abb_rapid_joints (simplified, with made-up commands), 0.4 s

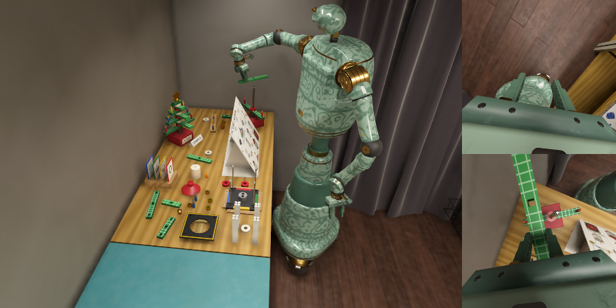R joints 62 85 -74 92 -135 118 132, 297 -561 1111, -32 -8 -94, -26 97 0, 28. L joints -14 34 -58 65 13 -46 -14, 25 339 658, -4 19 -98, 100 2 -4, 54. Torso joints 515. Base. Camera 888 1477 1954, -19 -80 -56, -97 23 0
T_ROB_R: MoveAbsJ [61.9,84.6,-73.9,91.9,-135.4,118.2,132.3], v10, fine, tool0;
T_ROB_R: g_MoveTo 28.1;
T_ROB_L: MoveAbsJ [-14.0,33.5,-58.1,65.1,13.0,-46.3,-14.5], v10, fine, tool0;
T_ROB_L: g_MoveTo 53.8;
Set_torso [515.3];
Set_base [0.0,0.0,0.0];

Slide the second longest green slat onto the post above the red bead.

T_ROB_R: MoveAbsJ [61.3,82.1,-73.8,92.8,-135.9,118.1,135.3], v80, fine, tool0;
T_ROB_R: g_MoveTo 0.8;
Set_base [0.1,0.1,0.0];
